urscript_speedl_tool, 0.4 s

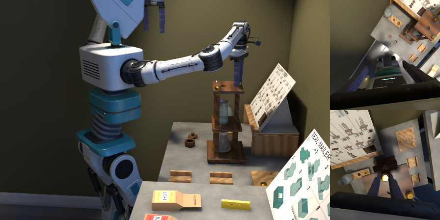R 339 445 1582, 0 100 0, -53 0 -85, 27. L -63 205 1772, 0 100 0, 61 0 -79, 128. Base. Camera 1555, -1 34 94, 100 3 0

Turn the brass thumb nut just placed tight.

speedl(in_tool([0.001, -0.001, 0.001, 0.00, 0.00, 0.78]), a=5) # right
rq_move(223) # right
speedl(in_tool([0.000, 0.000, 0.000, 0.00, 0.00, 0.00]), a=5) # left
rq_move(0) # left
set_base([0.000, 0.000, 0.000])
